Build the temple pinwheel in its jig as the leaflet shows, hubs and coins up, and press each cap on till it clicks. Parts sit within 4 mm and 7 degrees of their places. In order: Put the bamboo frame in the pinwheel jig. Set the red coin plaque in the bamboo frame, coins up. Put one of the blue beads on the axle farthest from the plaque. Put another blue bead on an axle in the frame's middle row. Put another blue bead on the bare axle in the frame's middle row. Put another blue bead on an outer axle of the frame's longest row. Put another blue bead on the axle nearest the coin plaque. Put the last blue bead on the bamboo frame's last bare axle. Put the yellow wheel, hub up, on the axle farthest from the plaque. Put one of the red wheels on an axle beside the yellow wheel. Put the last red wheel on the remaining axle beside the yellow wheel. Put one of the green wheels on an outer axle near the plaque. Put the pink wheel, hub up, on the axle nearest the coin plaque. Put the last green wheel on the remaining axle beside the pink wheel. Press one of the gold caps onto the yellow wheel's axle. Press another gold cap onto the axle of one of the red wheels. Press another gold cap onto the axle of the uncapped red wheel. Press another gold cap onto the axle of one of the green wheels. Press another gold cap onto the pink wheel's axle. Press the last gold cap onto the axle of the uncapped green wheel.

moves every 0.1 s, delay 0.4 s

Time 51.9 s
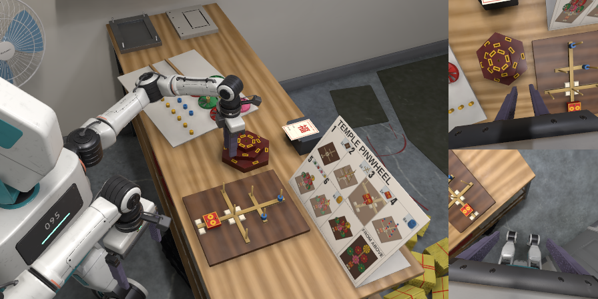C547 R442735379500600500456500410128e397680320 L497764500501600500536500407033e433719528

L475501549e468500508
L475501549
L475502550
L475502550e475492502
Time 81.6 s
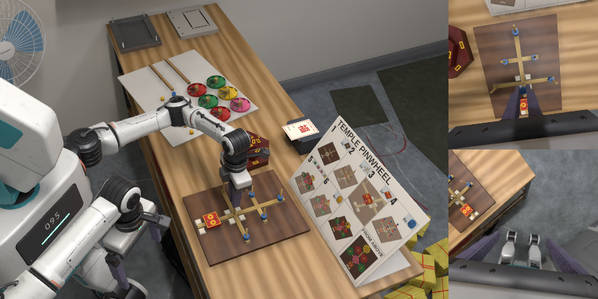C547 R442735379500600500456500410128e397680320 L501771449500600500536500407016e458726505

L500521500
L500522500
L500519500
L500514500500500500514
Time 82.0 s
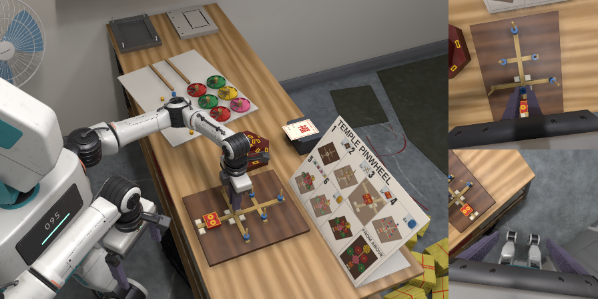C547 R442735379500600500456500410128e397680320 L501775448500600500536500407016e457727506

L500507500
hold
hold
hold
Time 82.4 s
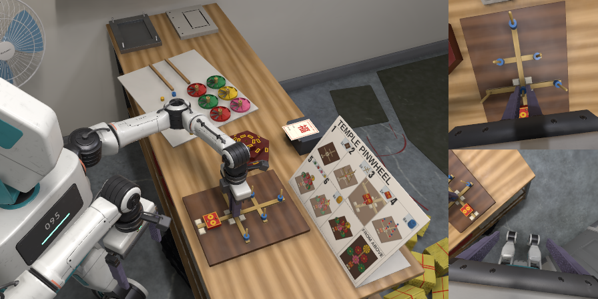C547 R442735379500600500456500410128e397680320 L501784448500600500536500407016e456730507

hold
L500492500
L500481500
L500466500
L499455502500500500503
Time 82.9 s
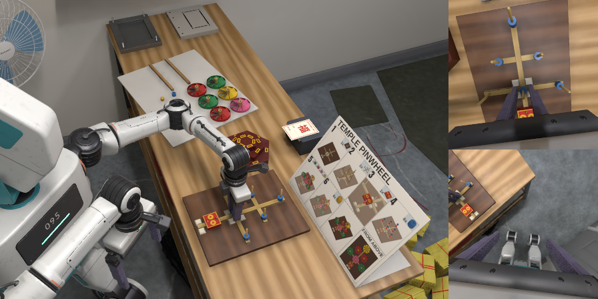C547 R442735379500600500456500410128e397680320 L501785448500600500536500407030e456730507

L496458510500499500500e500484502
L492468521500498500500
L486483536501495500500
L481494546501493500500
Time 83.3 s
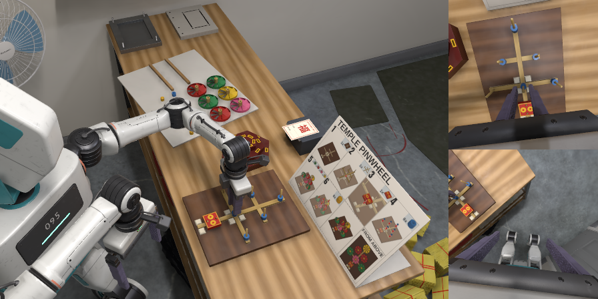C547 R442735379500600500456500410128e397680320 L501775448500600500536500407030e457728506

L479500551500493500500
L479501551500494500500
L479501551501494500500
L480501551501493500500
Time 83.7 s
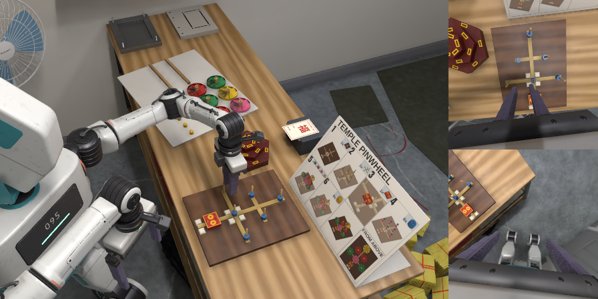C547 R442735379500600500456500410128e397680320 L497763460501600501541500409033e453723511

L480501551501493500500
L479501552501493500500
L479501551500493500500e455491515
L479501551500493500500e458495511
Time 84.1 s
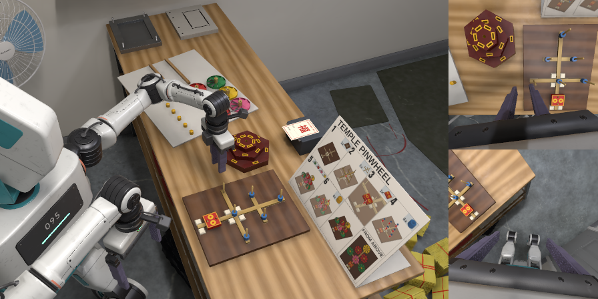C547 R442735379500600500456500410128e397680320 L488763483502600501550500413033e435720527

L480501551501494500500
L480501551501494500500
L479501552501493500500
L479501552501493500500
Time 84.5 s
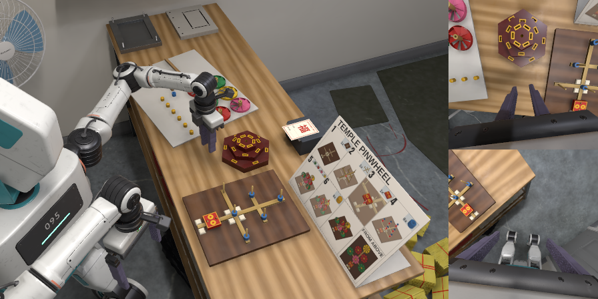C547 R442735379500600500456500410128e397680320 L479764505502600501559500419033e415715536

L479501551501493499500
L480500551501493499500e476499499
L480500552502493500500e482502499
L480501552502493500500
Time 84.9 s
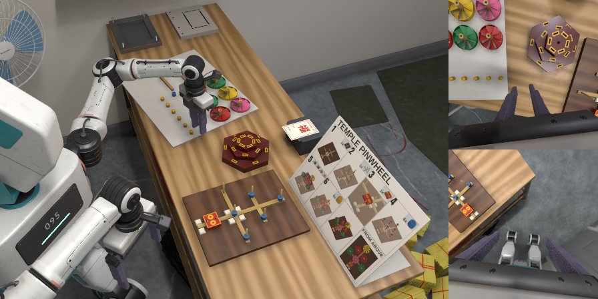C547 R442735379500600500456500410128e397680320 L470764528502600502566500425033e398713539

L479501551501494500500
L479501551501494500500
L480501551501493499500
L480501551501493499500
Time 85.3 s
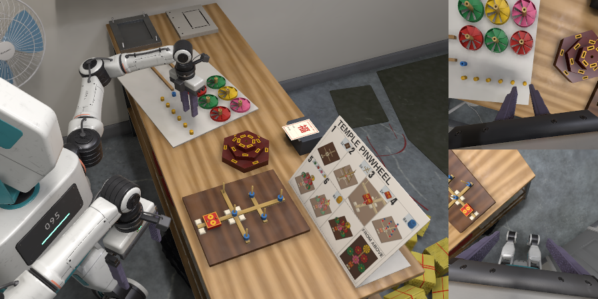C547 R442735379500600500456500410128e397680320 L461764550503600503574500433033e387713539

L479503551502491500500
L480505550502489500500
L483509546502492499500
L486515540502495500500
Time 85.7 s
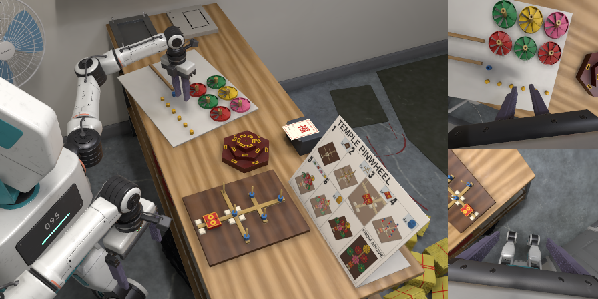C547 R442735379500600500456500410128e397680320 L452765573504600504580499440033e384712538

L488523533
L491529526
L495527516
L499521507
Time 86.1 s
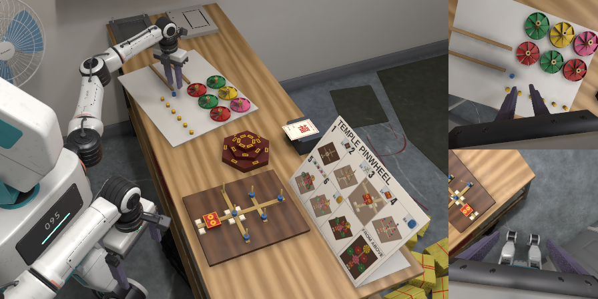C547 R442735379500600500456500410128e397680320 L444768594504600505587499451033e387712539

L501511501
L501503500
hold
hold
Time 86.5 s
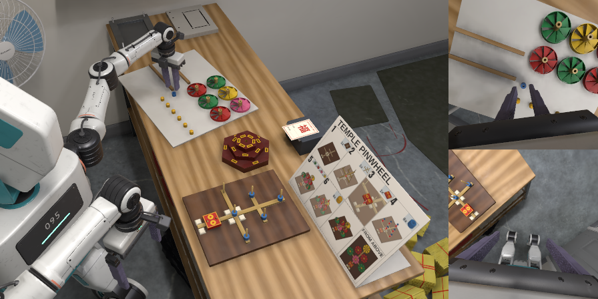C547 R442735379500600500456500410128e397680320 L440779603503600506588500452033e393716539

L501503500
L501508500
L501513500
L501515500
L500513500
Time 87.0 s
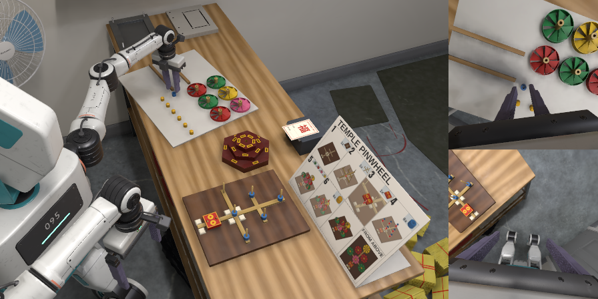C547 R442735379500600500456500410128e397680320 L440781603503600506588500452033e393718539

L500509500
L500504500
hold
hold
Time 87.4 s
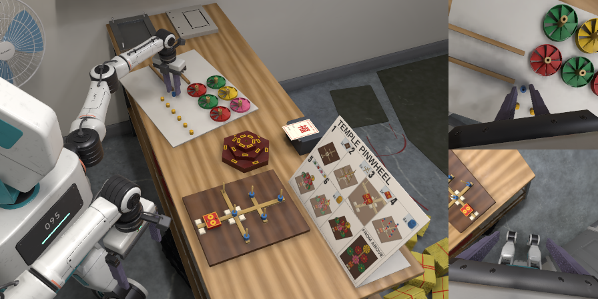C547 R442735379500600500456500410128e397680320 L440786604503600506588500452033e393720539

L500500500500500500467
hold
hold
hold
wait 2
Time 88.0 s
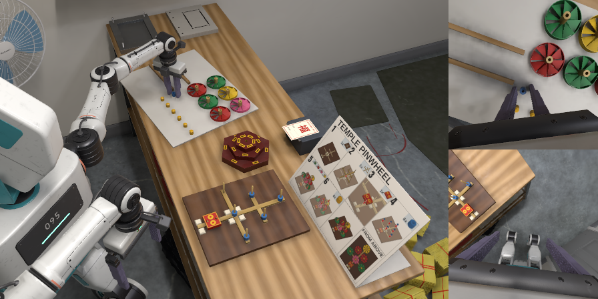C547 R442735379500600500456500410128e397680320 L440788603503600506588500452033e393721539

hold
hold
L500492500
L500482500
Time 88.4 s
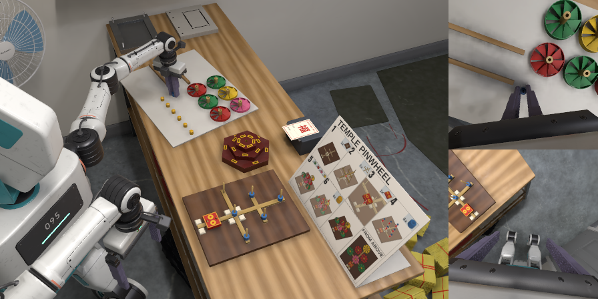C547 R442735379500600500456500410128e397680320 L440788603503600506588500452016e393721539

L500468499
L501457495
L505455485
L511460473500501500500
L515473462499505500500
L518486455499510500500
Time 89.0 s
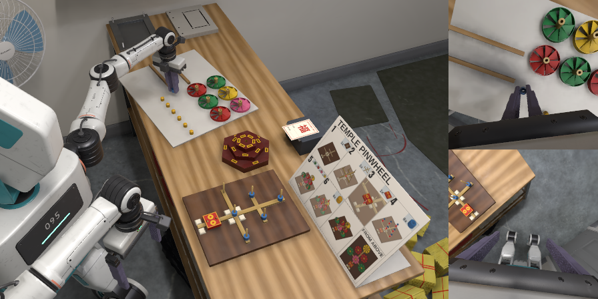C547 R442735379500600500456500410128e397680320 L441781603503600506588500452016e393718539

L520495451499511500500
L521499449499509499500
L521501448498508499500
L521501448498508500500
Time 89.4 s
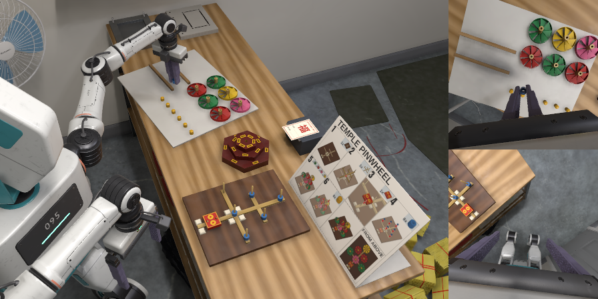C547 R442735379500600500456500410128e397680320 L445764593503600507586501449016e388711539

L521500448499508500500
L521500448499507500500
L521501448499507500500
L521501448499508500500
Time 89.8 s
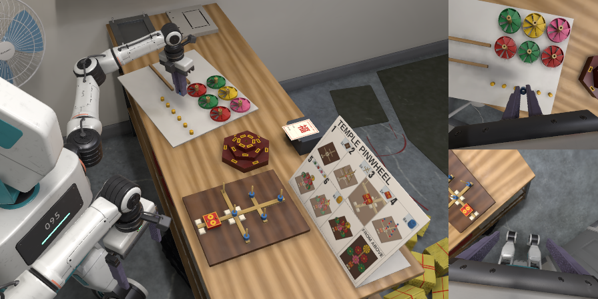C547 R442735379500600500456500410128e397680320 L453763571505600507578501438016e383712538

L520500449499508500500
L520500450499508500500
L521500450499508500500
L520500449499508500500e530506500
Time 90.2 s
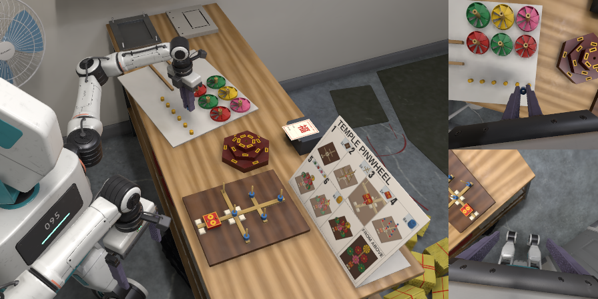C547 R442735379500600500456500410128e397680320 L462763549505600506571501429016e386712538

L520500450499508500500
L521500450499507500500
L521500450499507500500
L520500450500508500500
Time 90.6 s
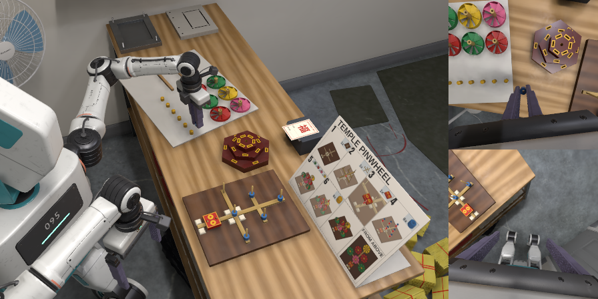C547 R442735379500600500456500410128e397680320 L471763527505600505562501421016e396712539

L520500450500508500500
L520500451500508500500
L518501455499509499500
L516503460499509499500
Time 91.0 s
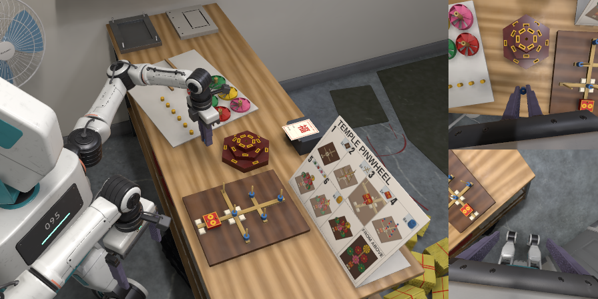C547 R442735379500600500456500410128e397680320 L480763505506600504553500415016e412714537

L514507466500506500500
L511512472
L507516482
L504515491499500499500
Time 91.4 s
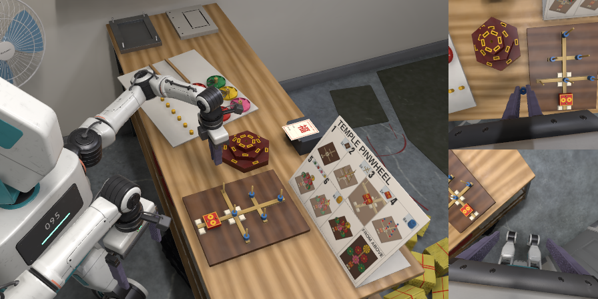C547 R442735379500600500456500410128e397680320 L488763483506600503541501409016e431719530

L502509497
hold
hold
hold
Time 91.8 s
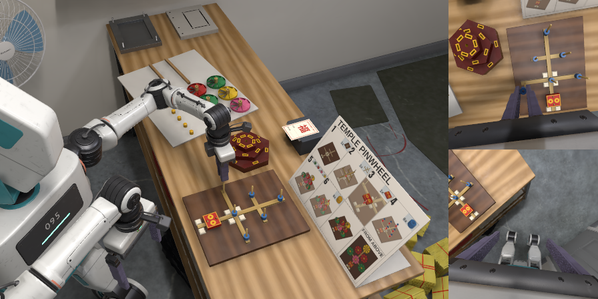C547 R442735379500600500456500410128e397680320 L492768471506600503536501407016e441722523

L499503500
L499506500
L499507500
L499508500
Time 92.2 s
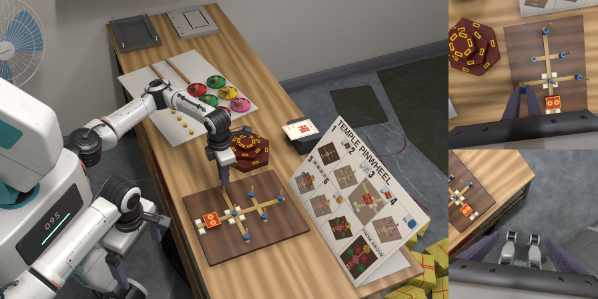C547 R442735379500600500456500410128e397680320 L493770471507600502536500407016e441723523

L500512500
L500517500
L500521500
L500523500
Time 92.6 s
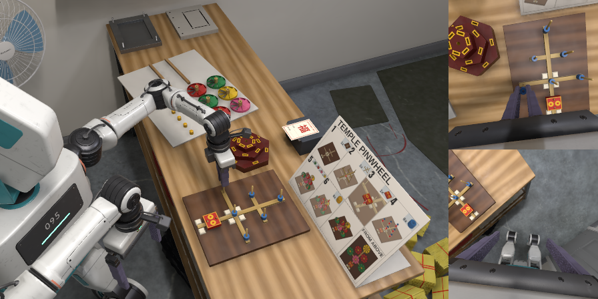C547 R442735379500600500456500410128e397680320 L493772470507600503536500407016e440723524

L500519500
L500513500500500500514
L500507500
hold
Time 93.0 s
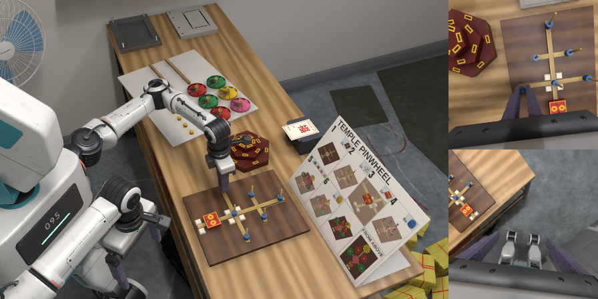C547 R442735379500600500456500410128e397680320 L493780471506600503536500407016e439723524

hold
hold
hold
hold
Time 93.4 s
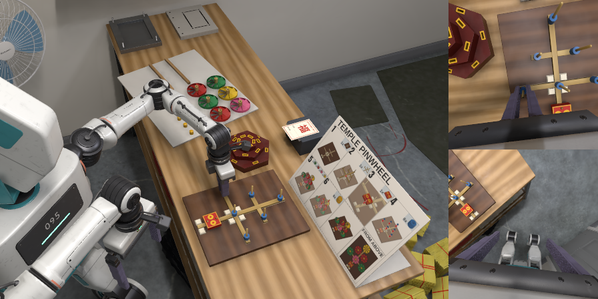C547 R442735379500600500456500410128e397680320 L493785471506600503536500407019e439724525

hold
L500491500
L500481500
L500466500
L500456503500500500503
L500458512500500499500
L501469524501499498500
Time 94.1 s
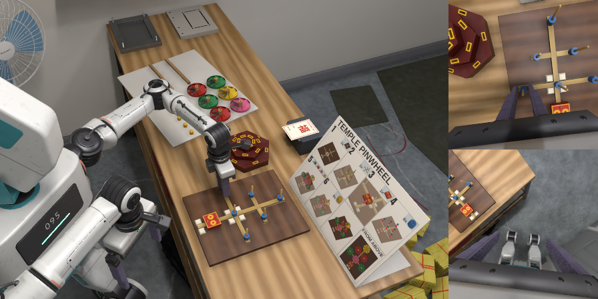C547 R442735379500600500456500410128e397680320 L493782471506600503536500407030e439724525

L502484540502498497500
L502495552503498496500
L502500556503498495500
L502501557503498494500e462491518
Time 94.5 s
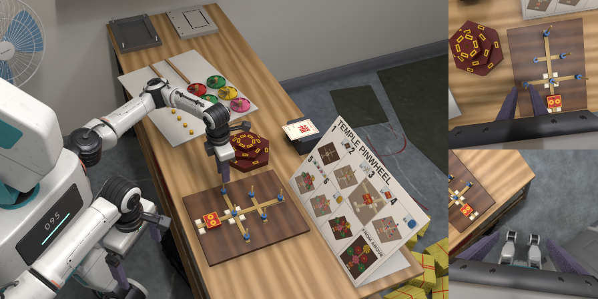C547 R442735379500600500456500410128e397680320 L493765474508600503536499407033e440722524

L502501557503498494500
L502501556503498495500
L502501556503498495500
L502501556503498494500
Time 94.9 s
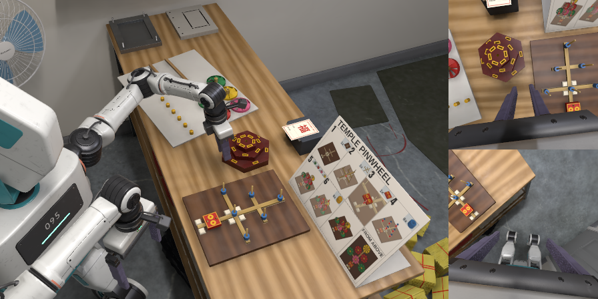C547 R442735379500600500456500410128e397680320 L494763496514599507539500408033e427717532

L502500557503498494500
L502500556503498495500e481499503
L502501556504497495500e485500502
L502501556504497494500e486502502
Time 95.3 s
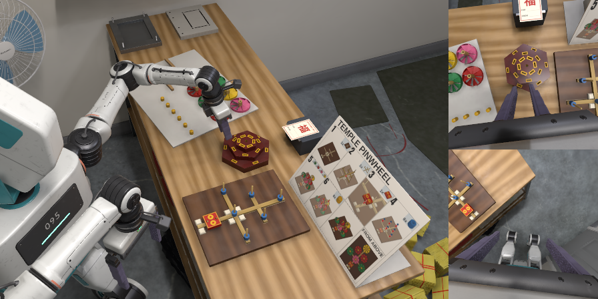C547 R442735379500600500456500410128e397680320 L495763521522597511542500409033e412714537

L502500557503498494500e489500501
L503500556503498494500e495502501
L502500556503498495500e497503500
L503500556503498494500e502501500
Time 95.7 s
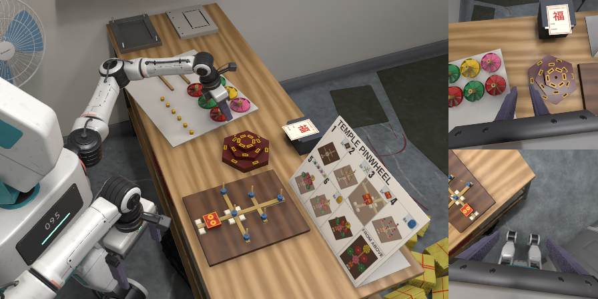C547 R442735379500600500456500410128e397680320 L496764546529594516545501411033e403713538

L502502556504497493500e502503500
L503503555505496493500e506505500
L503507551504497493500e509508500
L503512546503498494500
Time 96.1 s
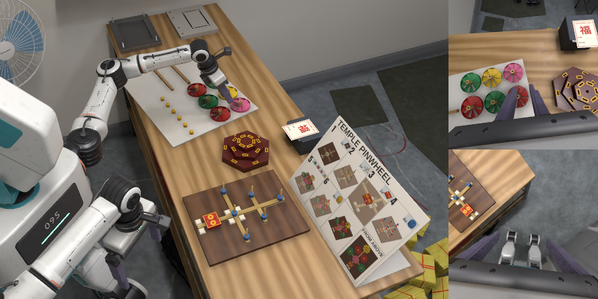C547 R442735379500600500456500410128e397680320 L497764571536591520547500412033e401714539

L503521538
L502527529
L502526517
L502520507
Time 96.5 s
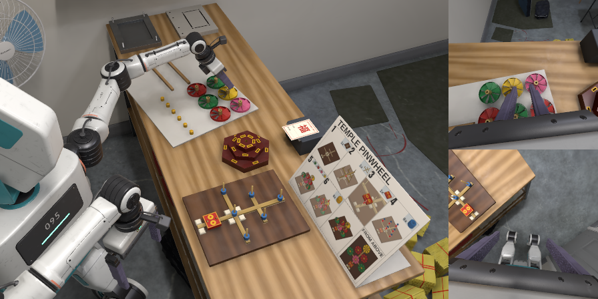C547 R442735379500600500456500410128e397680320 L498766594544586525551499414033e404716539

L501511501
hold
hold
hold
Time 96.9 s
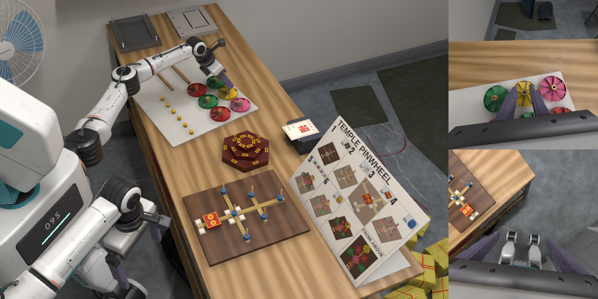C547 R442735379500600500456500410128e397680320 L498777605545585527551499414033e411720537

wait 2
L501500500
hold
L501501499
hold
L500500500
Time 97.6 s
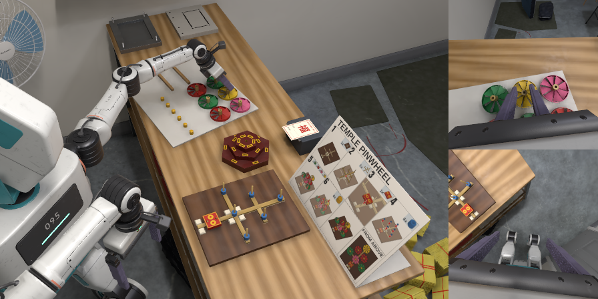C547 R442735379500600500456500410128e397680320 L498779605545585527552500414033e412720537

hold
L500502500
L501507500
L501510500
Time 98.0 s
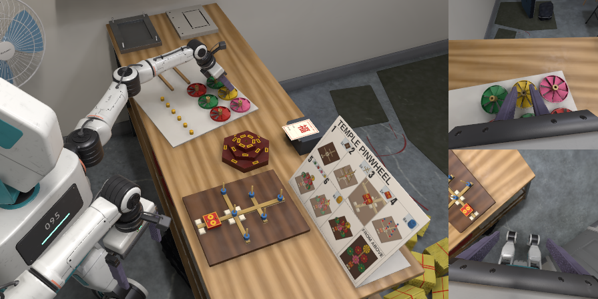C547 R442735379500600500456500410128e397680320 L499779605545585527552500414033e412720537

L501511499
L501508499
L500504500
hold
hold
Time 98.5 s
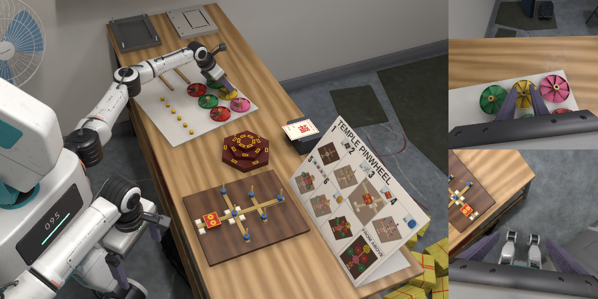C547 R442735379500600500456500410128e397680320 L499781605545585527552500414033e412721537

L500500500500500500467
hold
hold
hold
